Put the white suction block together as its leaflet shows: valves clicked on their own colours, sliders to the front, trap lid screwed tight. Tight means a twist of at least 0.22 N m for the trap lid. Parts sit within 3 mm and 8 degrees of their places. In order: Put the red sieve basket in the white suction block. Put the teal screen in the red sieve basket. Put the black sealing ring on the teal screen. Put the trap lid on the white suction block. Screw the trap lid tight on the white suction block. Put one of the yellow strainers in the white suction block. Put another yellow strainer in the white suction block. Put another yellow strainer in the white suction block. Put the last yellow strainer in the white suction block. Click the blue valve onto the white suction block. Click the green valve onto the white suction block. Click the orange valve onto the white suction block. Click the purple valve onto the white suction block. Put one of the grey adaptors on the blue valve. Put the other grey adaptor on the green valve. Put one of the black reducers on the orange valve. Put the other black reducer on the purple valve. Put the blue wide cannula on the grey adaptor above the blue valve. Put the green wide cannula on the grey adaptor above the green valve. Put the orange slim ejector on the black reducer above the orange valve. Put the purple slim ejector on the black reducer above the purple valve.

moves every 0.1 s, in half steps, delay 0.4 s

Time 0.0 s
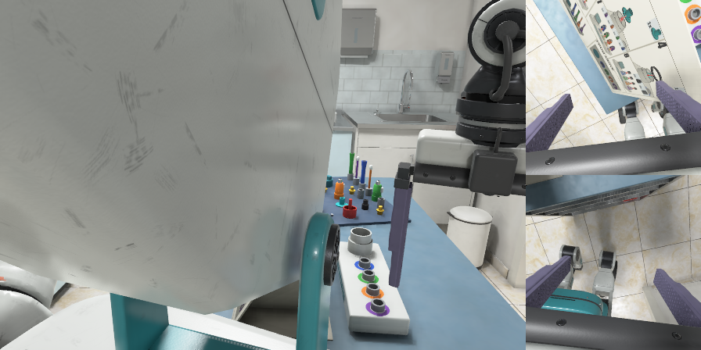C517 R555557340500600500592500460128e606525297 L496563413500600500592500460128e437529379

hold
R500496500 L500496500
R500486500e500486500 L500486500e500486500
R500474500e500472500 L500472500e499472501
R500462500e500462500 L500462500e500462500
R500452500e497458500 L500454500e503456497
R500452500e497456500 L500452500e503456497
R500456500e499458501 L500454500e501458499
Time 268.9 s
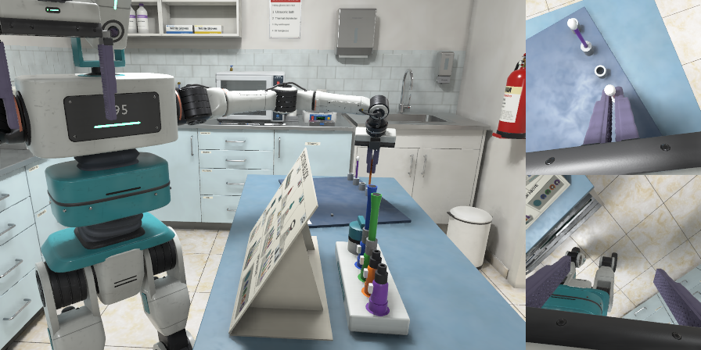C517 R423521399500600500422500438128e361488374 L598593579510590542597500476006e516527559

L501470409500514500500
L501472398500516500500
L500474394500518500500
L498474395499518501500
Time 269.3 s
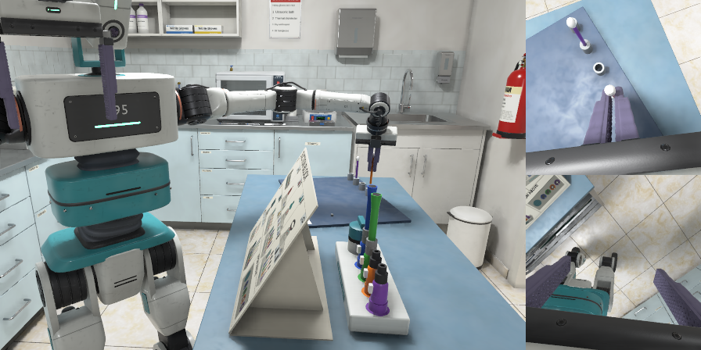C517 R423521399500600500422500438128e361488374 L598589573512590542596500473006e516527559

L498474395499518501500
L500474394499516501500
L501474395500516500500e519476455
L501476395500518500500e520470448
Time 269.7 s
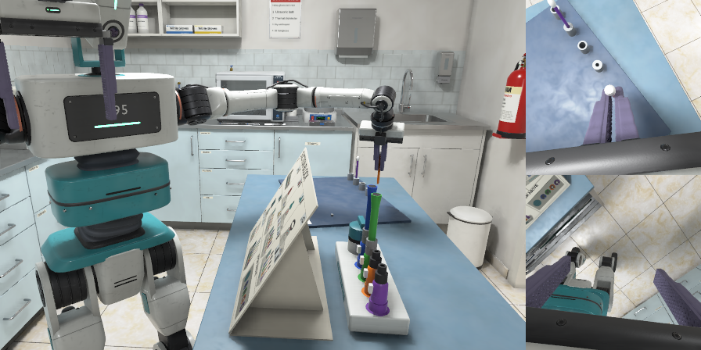C517 R423521399500600500422500438128e361488374 L598583550518590541592500461006e519524554

L498474395500518500500
L498472395499518501500
L497474394499518501500
L496474395500518500500
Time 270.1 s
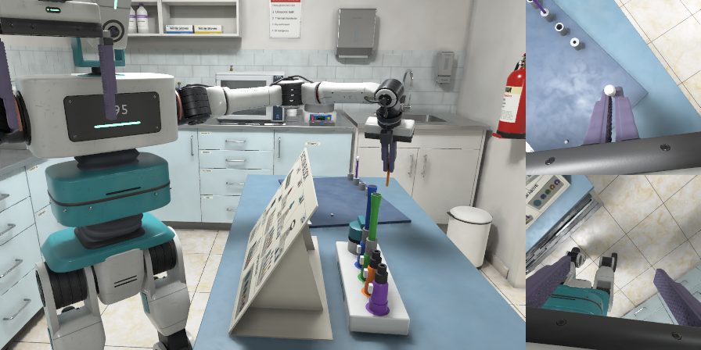C517 R423521399500600500422500438128e361488374 L598577527522590538586500449006e523519545

L493474395500518500500
L493474395499518499500
L491474394499518499500
L488474396500518500500
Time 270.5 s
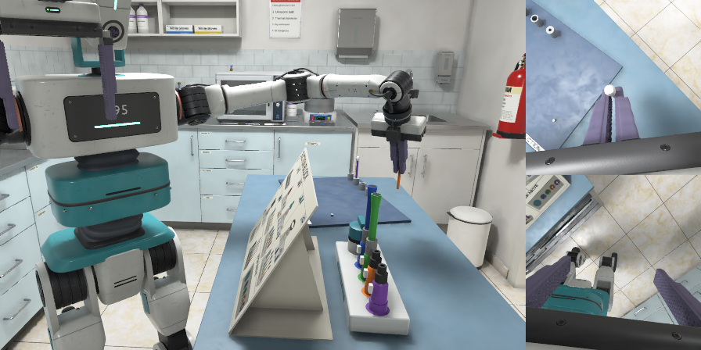C517 R423521399500600500422500438128e361488374 L598571504527590535579500438006e526515531

L486472396500518500500
L481472397499520499500
L477472399499520499500
L471474398500518500500
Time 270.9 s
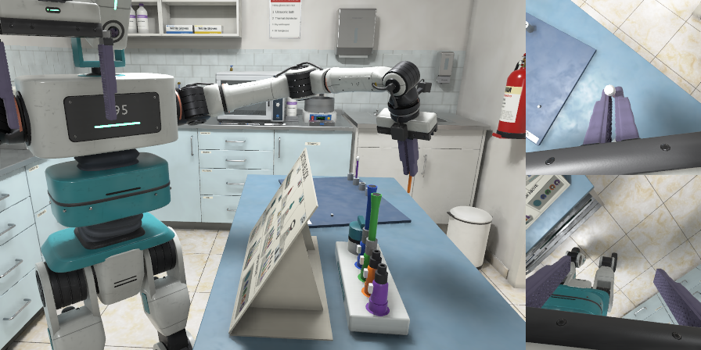C517 R423521399500600500422500438128e361488374 L596565481532590531569500428006e527511516

L467474400500518500500
L457474403500520500500
L448474409499520499500
L438474418499520499500
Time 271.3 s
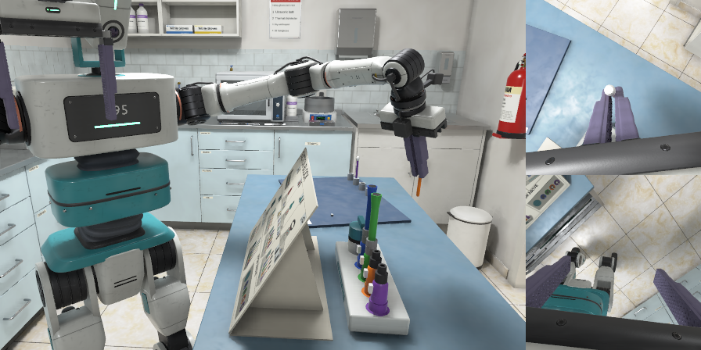C517 R423521399500600500422500438128e361488374 L592559458536590526558500419006e525508500

L426476426499518501500
L419480433500518503500
L419488436500518500500
L430504448500514500500
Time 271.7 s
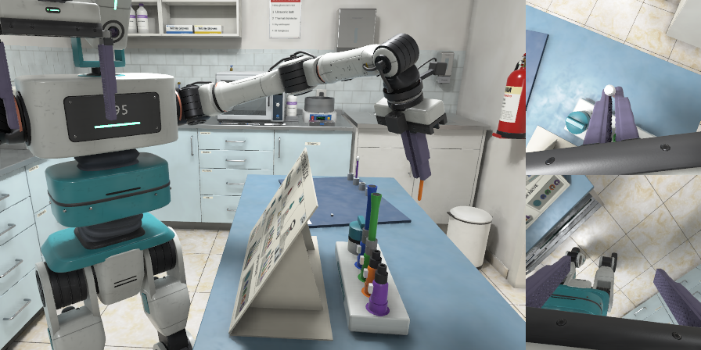C517 R423521399500600500422500438128e361488374 L582553437540590520546500411006e520505489

L445522458500510503500e491498481
L464534473500506503500
L479538484500504500500
L489540491
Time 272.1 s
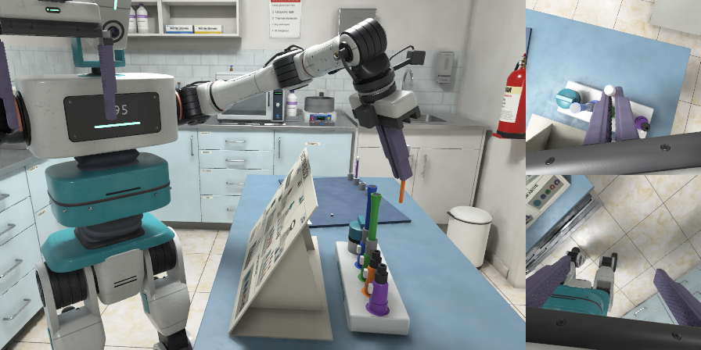C517 R423521399500600500422500438128e361488374 L564550422542590514533499406006e517502484

L493542495499502501500
L496544498
L499542499
L500540500
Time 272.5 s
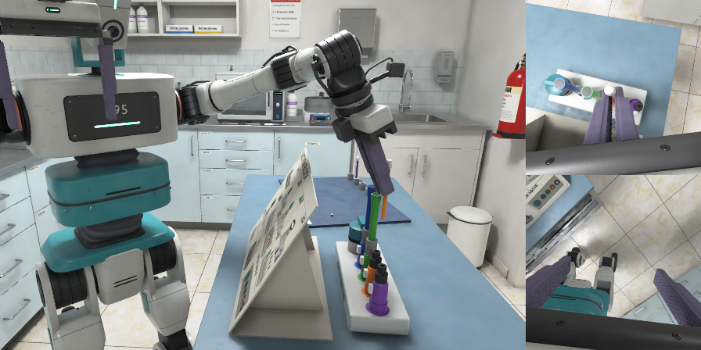C517 R423521399500600500422500438128e361488374 L557557417542590513529500404006e517504482

L500536500
L500522500
hold
hold
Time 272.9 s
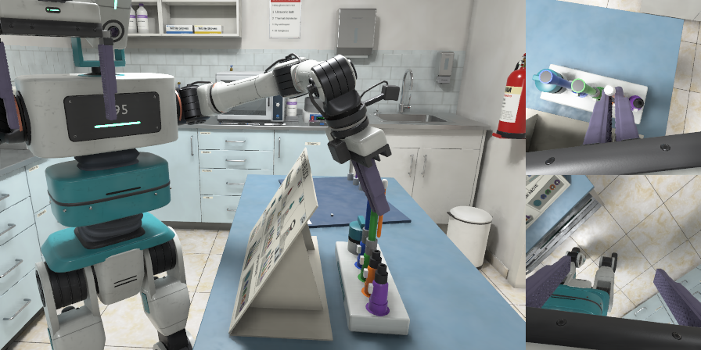C517 R423521399500600500422500438128e361488374 L556567417542590512529500404006e519508483

hold
L500502500
L499504501
L499506501
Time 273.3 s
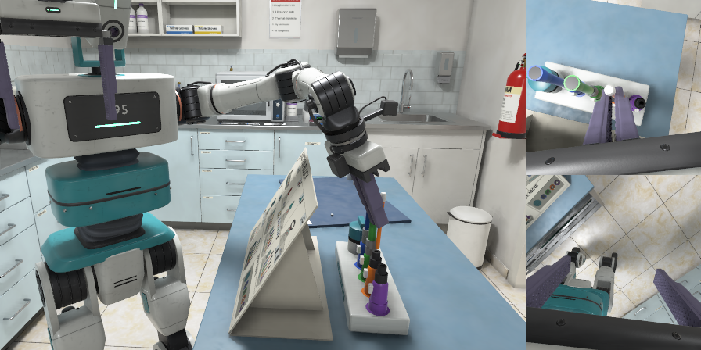C517 R423521399500600500422500438128e361488374 L557570417542590512529500404006e519509483

L501506501
L501506501
L500506500
L499506499501500499500
L500504500
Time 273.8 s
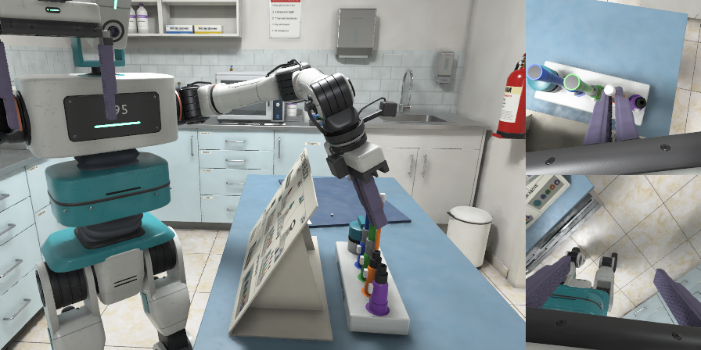C517 R423521399500600500422500438128e361488374 L556571417542590512529500404006e519510483

L500502500
hold
hold
L500506500
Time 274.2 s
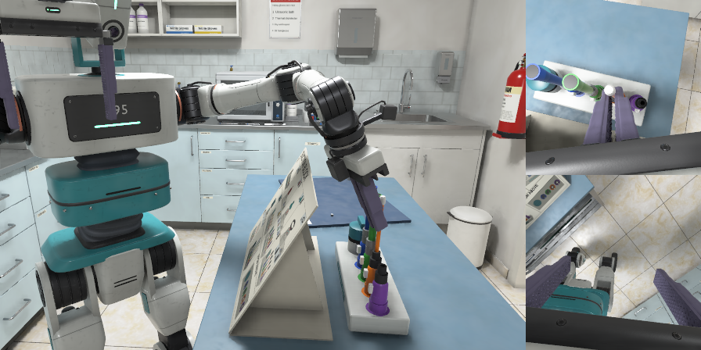C517 R423521399500600500422500438128e361488374 L556573417542590512528500404006e519510483

L500514500
L500516500
L500514500
L500508500
L500504500
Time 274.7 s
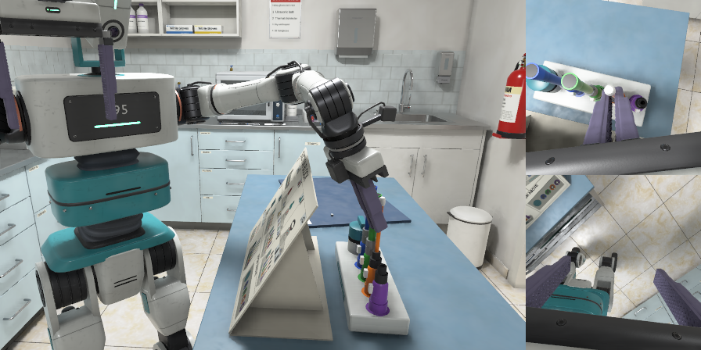C517 R423521399500600500422500438128e361488374 L556574417542590513529500404006e519511483

hold
hold
L500502500499500501509
hold
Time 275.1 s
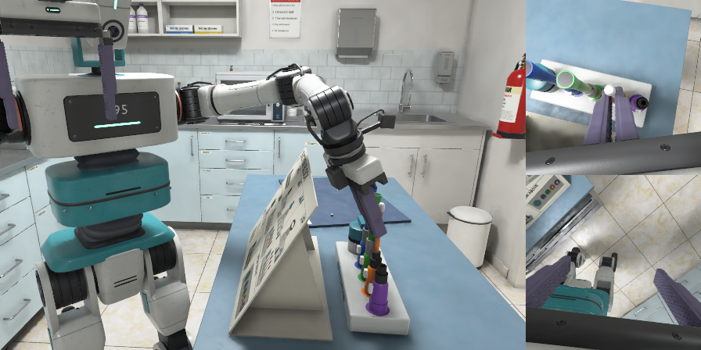C517 R422521399500600500422500438128e361488374 L556576417542590513529500404006e520512483

hold
L500502500501500501530
hold
hold
hold
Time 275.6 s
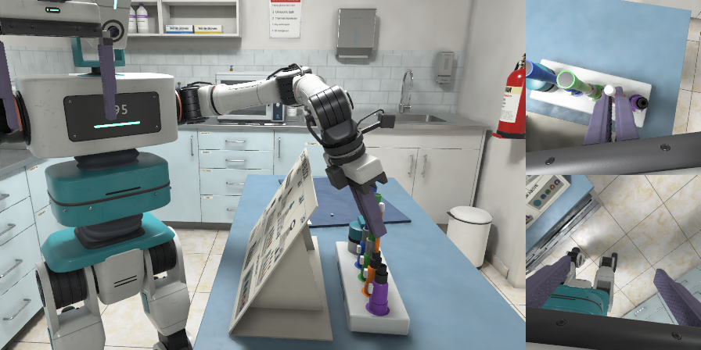C517 R423521399500600500422500438128e361488374 L556576417542590512529499404007e520512483

hold
hold
hold
hold
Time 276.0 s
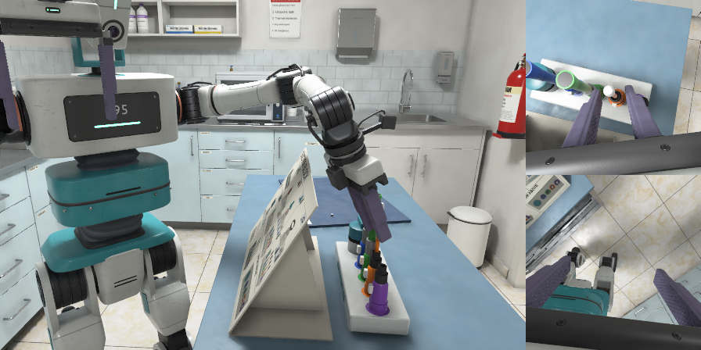C517 R423521399500600500422500438128e361488374 L556576417542590513529500404036e520512483

hold
hold
L493476498
L486448497
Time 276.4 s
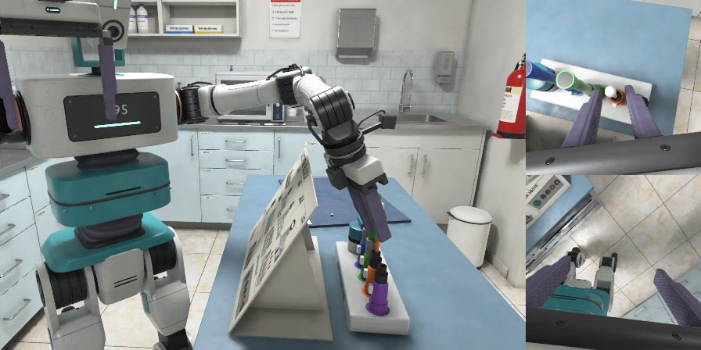C517 R423521399500600500422500438128e361488374 L556576417542590513529500404036e520512483

L478422496
L476408503
L486410526500498500500
L501424554500496500489
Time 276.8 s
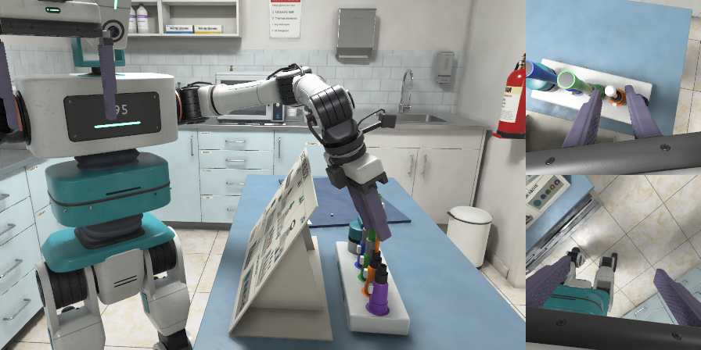C517 R423521399500600500422500438128e361488374 L556572416542590512529500404036e519509483

L520458580500496500500
L534494596501494499500
L540514602503494500500
L537520602501494501500
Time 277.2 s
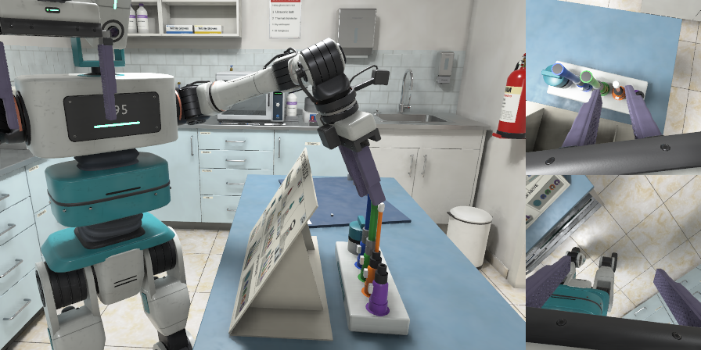C517 R422521399500600500422500438128e361488374 L552554420542590512529499404036e519501488

L531520602501494501500
L530520603501494501500
L527520603500494500500e503520592
L526522604500492500500
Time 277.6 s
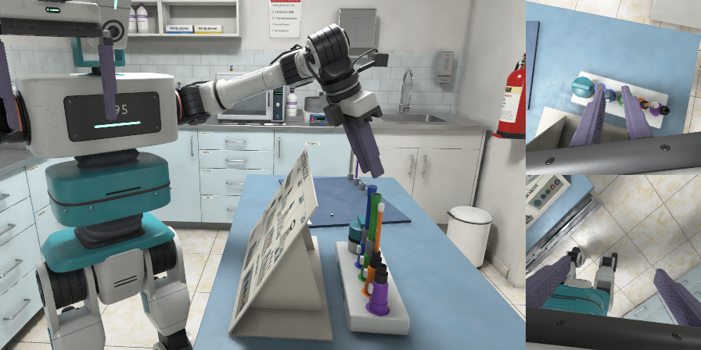C517 R423521399500600500422500438128e361488374 L559552441542590514533500406025e525503508

L523522604501494501500
L523522604503494500500
L521520606503494500500
L521520606500494500500
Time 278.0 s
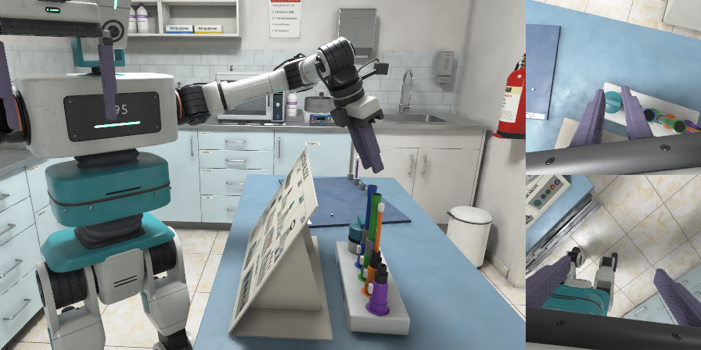C517 R423521399500600500422500438128e361488374 L565557464541590515537499407025e526509529

L520520604500494500500
L519520605501494501500
L519520605501494501500
L519520605501494499500
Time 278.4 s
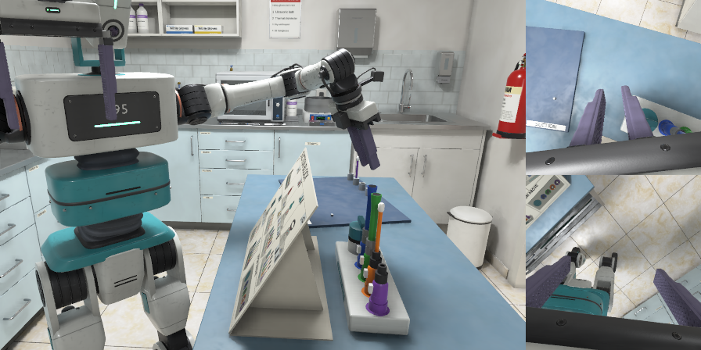C517 R423521399500600500422500438128e361488374 L570561487540590518541500409025e521518548

L516520605501494499500
L514522607500494500500e456546549
L516520605500492500500e456546544
L516520605501492499500e458540537
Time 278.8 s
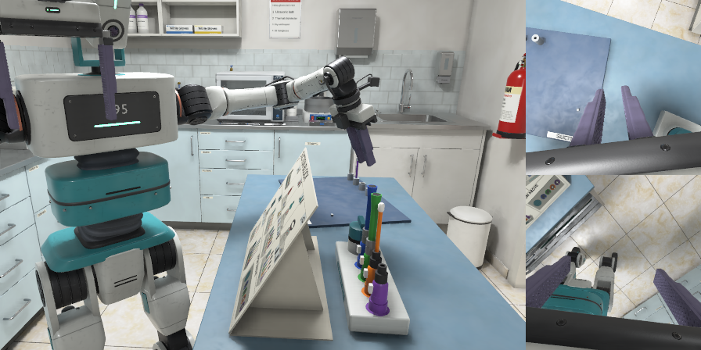C517 R423521399500600500422500438128e361488374 L574566510539590519544500410025e513528563

L514520607503494500500e459540530
L514520607503494500500e459536527
L514522604501494499500
L514522607501494499500
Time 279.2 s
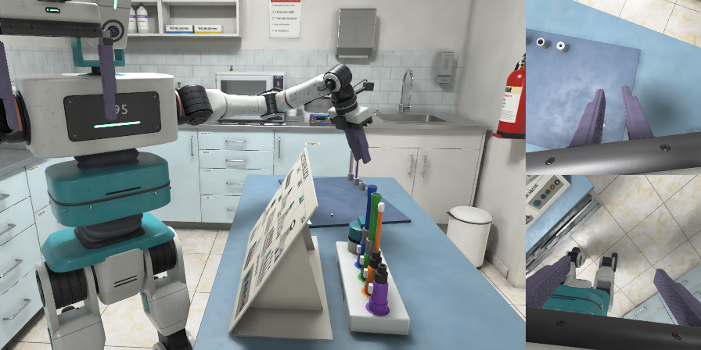C517 R423521399500600500422500438128e361488374 L577570533538590520549499413025e503537573

L514520607500494500500
L514520607500494500500e477512513
L514520604501494499500e481514509
L514520604501494499500e484512506
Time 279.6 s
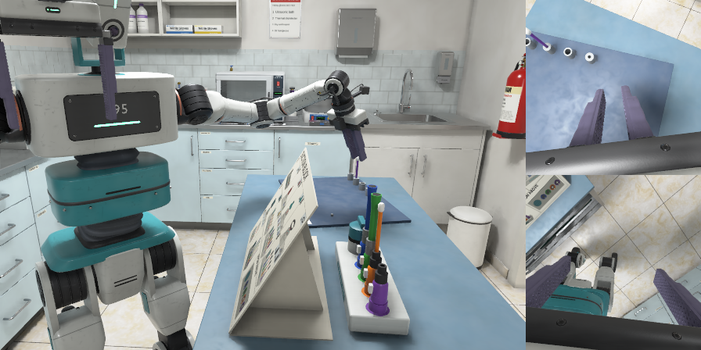C517 R423521399500600500422500438128e361488374 L580575557537590522552500415025e495544578

L514520604501494499500e491502505
L516522600501494499500e497498503
L515522584e503496500
L516520564501496499500e506494497
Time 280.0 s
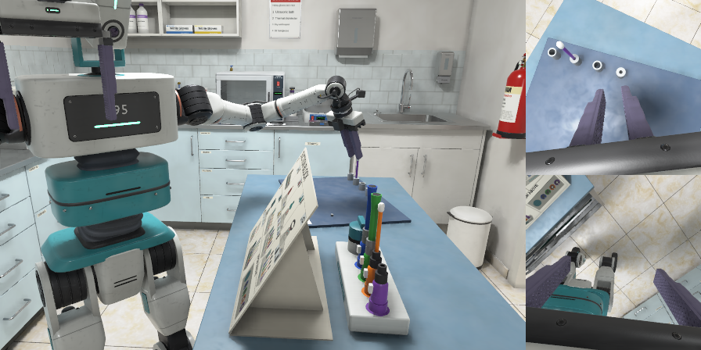C517 R423521399500600500422500438128e361488374 L583580580536590524556500417025e490546581

L515522543e507498496
L513524526
L510516510
hold
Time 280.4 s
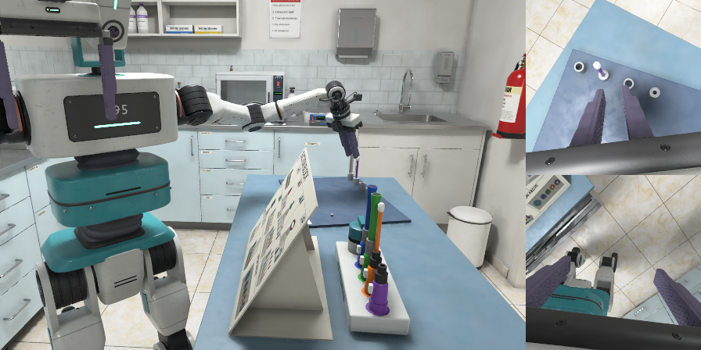C517 R423521399500600500422500438128e361488374 L586585601535590525559500419025e490545581

hold
hold
L507516505
L512534510
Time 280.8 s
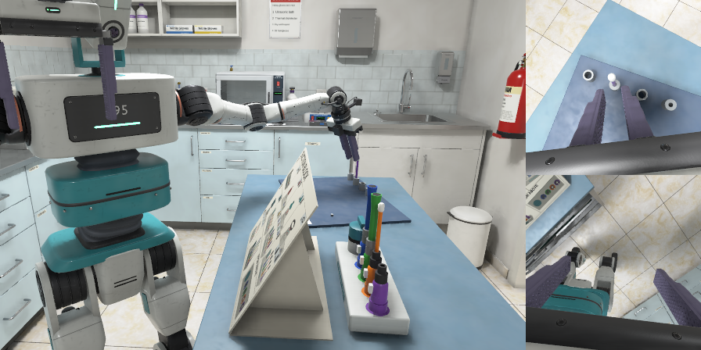C517 R423521399500600500422500438128e361488374 L588589606535590526559500420025e491545580

L517540512
L517540512
L515538511e512506489
L514532509e510508488
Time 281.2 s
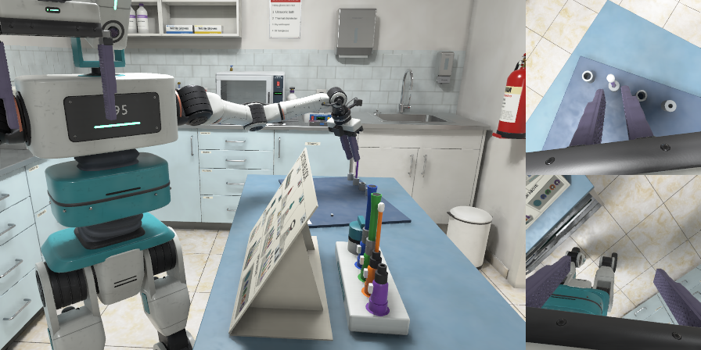C517 R422521399500600500422500438128e361488374 L589591606535590526560500420025e492545580

L510522507
L504514504
hold
L501502499
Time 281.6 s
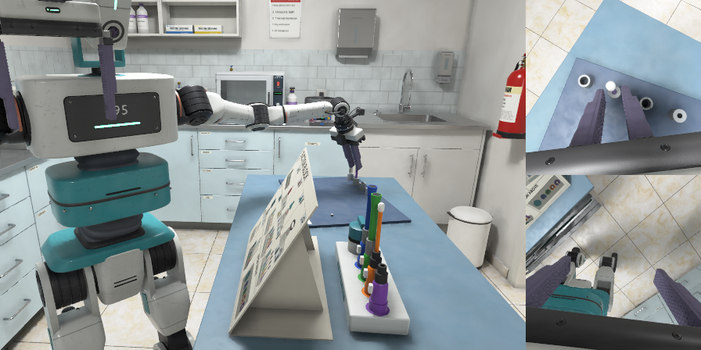C517 R423521399500600500422500438128e361488374 L592600609535590526560500420025e495546577

L501500499500500500475
hold
hold
hold
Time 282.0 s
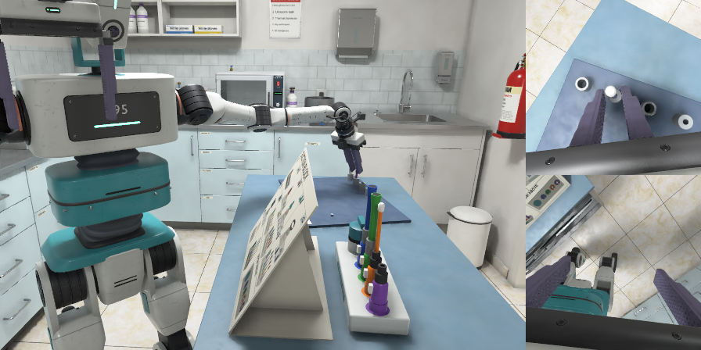C517 R423521399500600500422500438128e361488374 L593603610535590526559500420025e496546577

hold
hold
L500496500
L500480500
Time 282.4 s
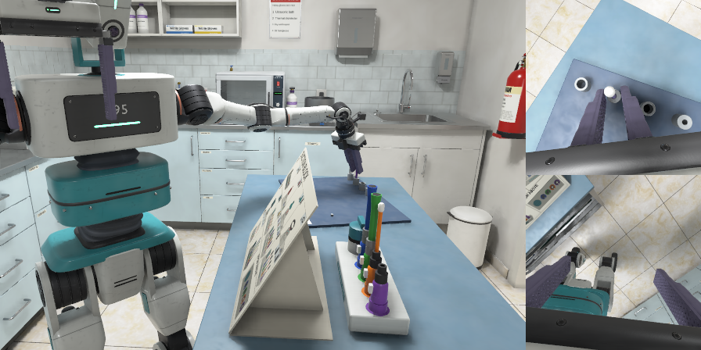C517 R423521399500600500422500438128e361488374 L593603609535590526559500420007e496546577

L500460500
L500454500
L500460500
L500478500
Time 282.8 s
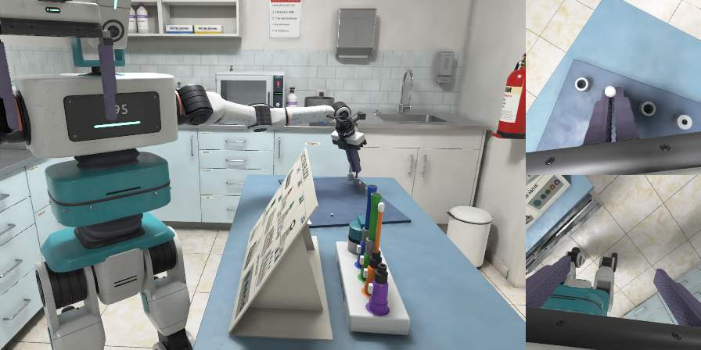C517 R423521399500600500422500438128e361488374 L593601610535590526560500420006e496545577

hold
hold
L499486482e497506500
L500472459500502500500e497506500
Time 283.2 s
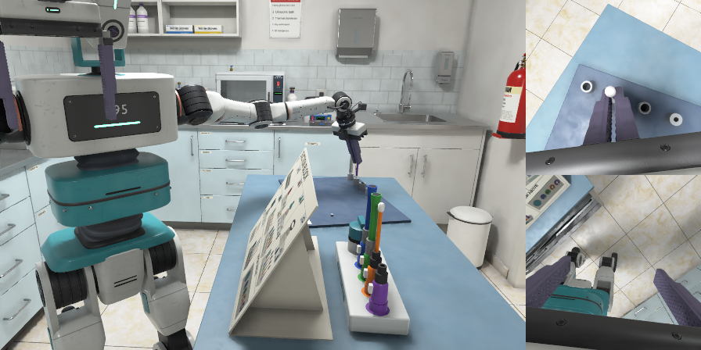C517 R423521399500600500422500438128e361488374 L593593609535590526559500420006e497542577

L501470431500506500500e496504501
L502474405500508500500
L501478395499506501500
L503478391499508501500e516494491
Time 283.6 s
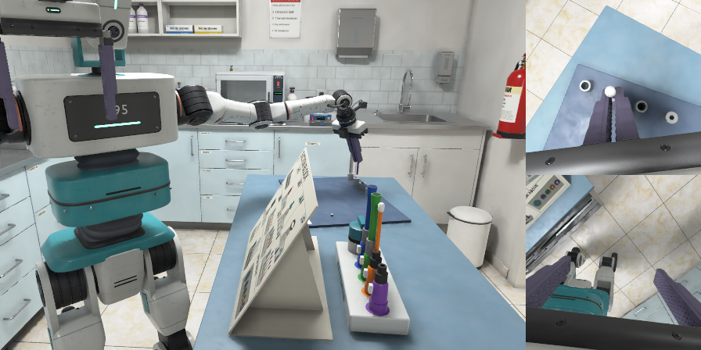C517 R423521399500600500422500438128e361488374 L593590605536590526559500419006e496543578

L501480390499508501500e519492488
L503478391499508501500e522488485
L501478392499508501500e525486483
L503478391499508501500
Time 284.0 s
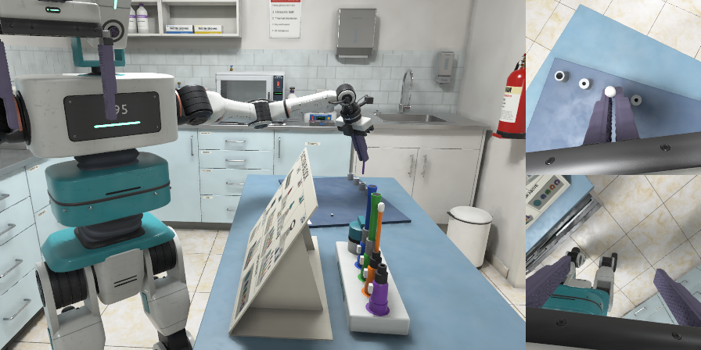C517 R423521399500600500422500438128e361488374 L594584583537590524554500416006e497543577

L503480391499508501500
L501480392499508501500
L501478392500508500500
L501478392500508500500
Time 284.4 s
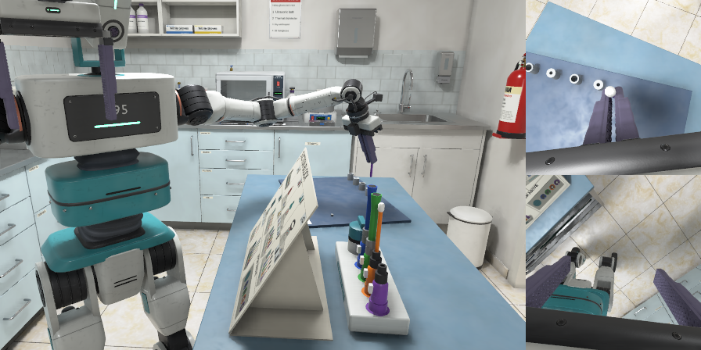C517 R423521399500600500422500438128e361488374 L595579560538590522550500413006e502539573

L503478391499508501500
L503478391497508500500
L501478392497508500500
L499478392500508500500
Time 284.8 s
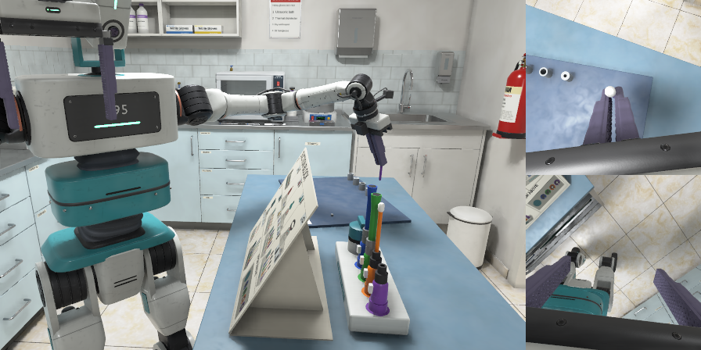C517 R423521399500600500422500438128e361488374 L595575536539590520545501411006e510531566

L499478392500508500500e532456435
L499478392499508499500e530454432
L496474392497508500500
L493478392499508501500
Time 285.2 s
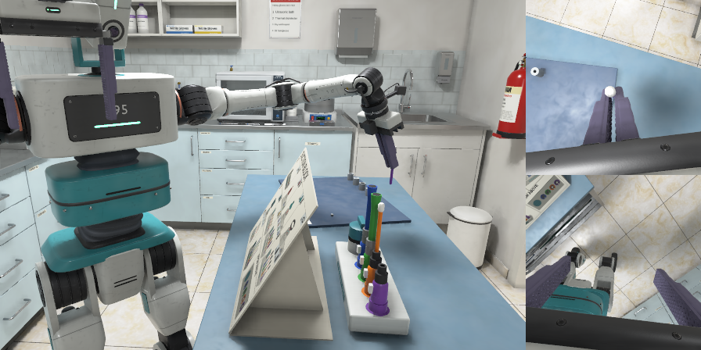C517 R423521399500600500422500438128e361488374 L595570512540590518539500408006e519523555

L493478392500508500500
L490478392500508500500
L486478393499508499500
L483478393499508499500
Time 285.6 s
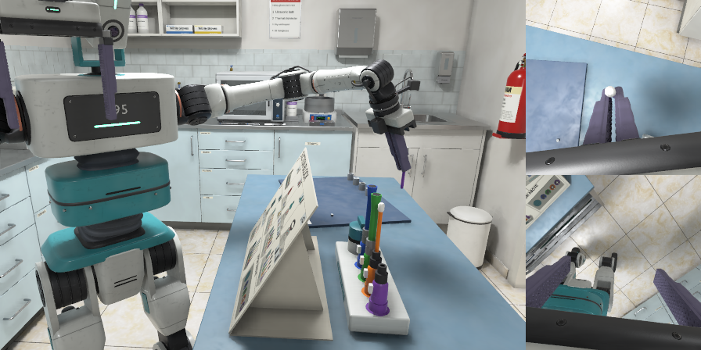C517 R423521399500600500422500438128e361488374 L595565488541590515534500406006e524514539

L480478396499508499500
L474478396500508500500
L470478397500508500500
L464478400499508499500
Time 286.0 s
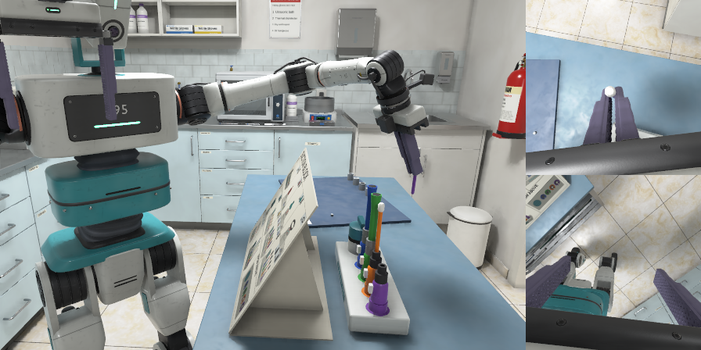C517 R423521399500600500422500438128e361488374 L592560464542590513529500404006e526508520

L456478402499508499500
L447478407500508500500
L438478413499510501500e473480438
L431480417497508500500
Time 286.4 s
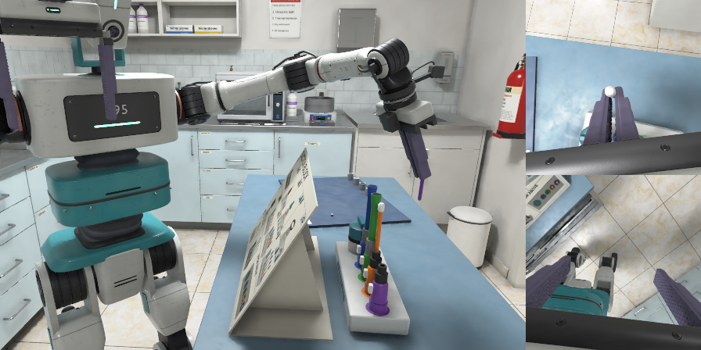C517 R423521399500600500422500438128e361488374 L586555442542590510523500403006e524505502

L428482419499508499500
L429490424500508500500
L439506434501506501500
L451522447500504500500
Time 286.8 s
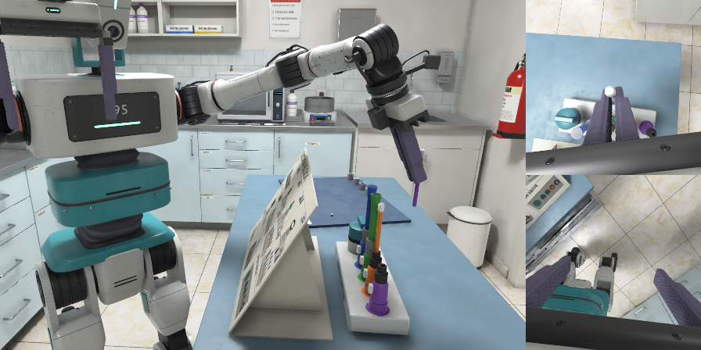C517 R423521399500600500422500438128e361488374 L572551422543590507517499401006e518501487

L469532463500504500500
L482538478
L489542488499502501500
L493544493
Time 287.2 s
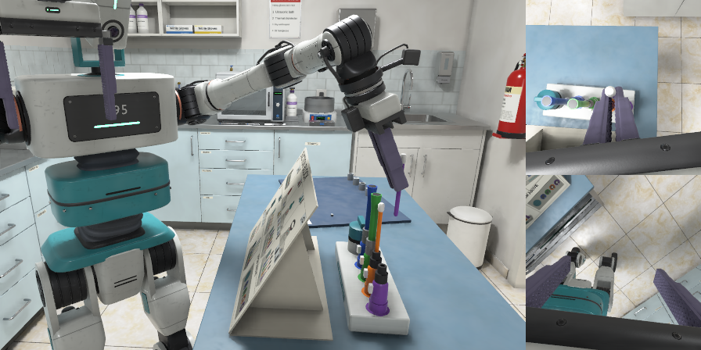C517 R422521399500600500422500438128e361488374 L559551407543590506513500401006e512501476

L497544497
L499542499
L500540500
L500536500
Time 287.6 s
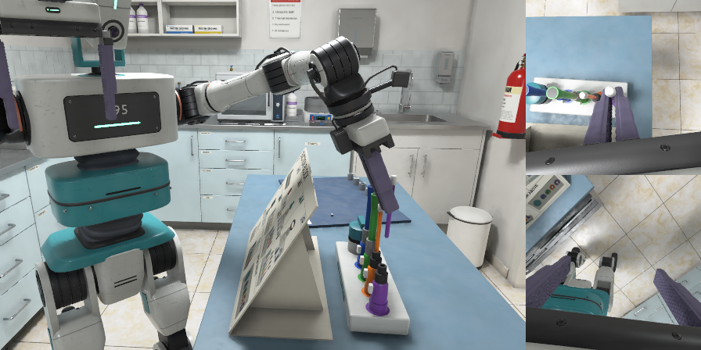C517 R423521399500600500422500438128e361488374 L556560404543590505511500401006e513505474

L501522501
hold
hold
hold
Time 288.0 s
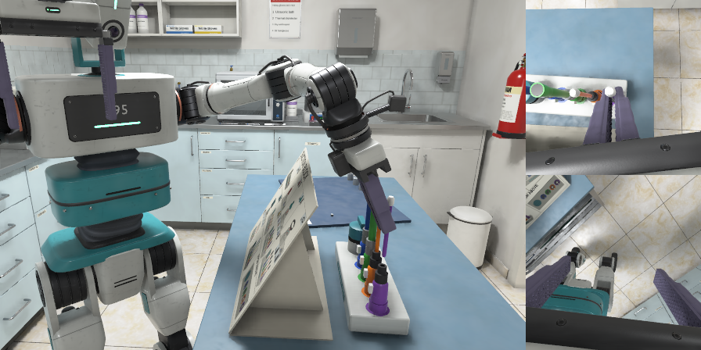C517 R423521399500600500422500438128e361488374 L556569404543590505511500401006e514509474

L500502500
L500506500
L500508500
L500508500
L500508500
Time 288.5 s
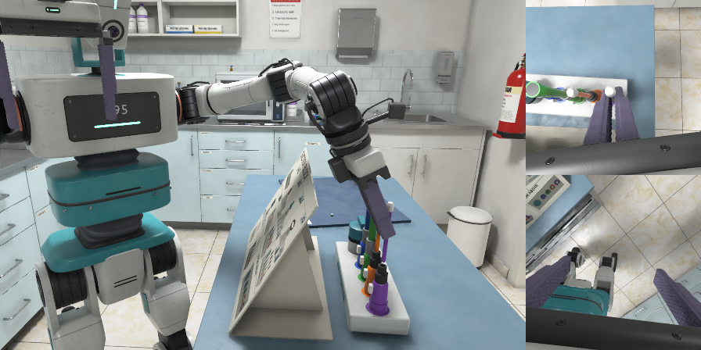C517 R423521399500600500422500438128e361488374 L556570404543590505511500401006e514509475

L500506500
L500504500
L500504500
hold
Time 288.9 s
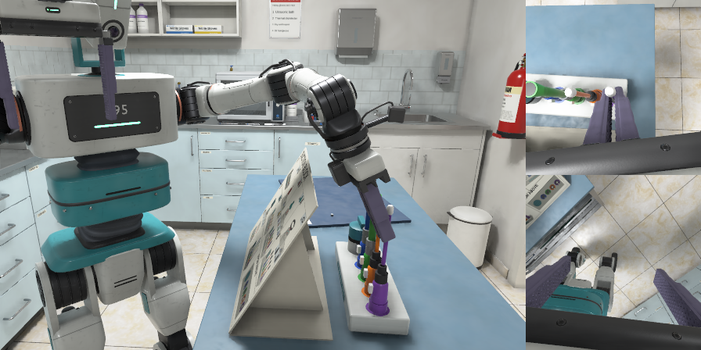C517 R423521399500600500422500438128e361488374 L556572404543590505511500401006e514510475

L500502500
hold
hold
L499506501
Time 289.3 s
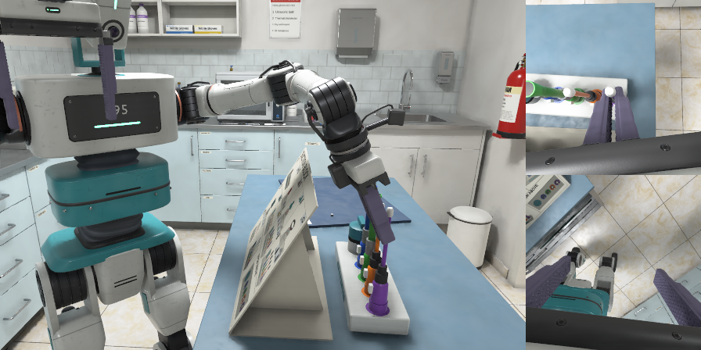C517 R423521399500600500422500438128e361488374 L556573404543590505511500401006e515510475

L499514501
L500516500
L500514500
L500508500
hold
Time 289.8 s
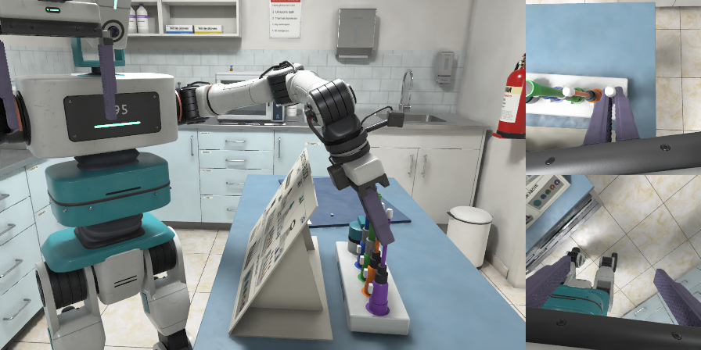C517 R423521399500600500422500438128e361488374 L556574404543590505511500401006e515511475

hold
L500504500500500500509
hold
hold
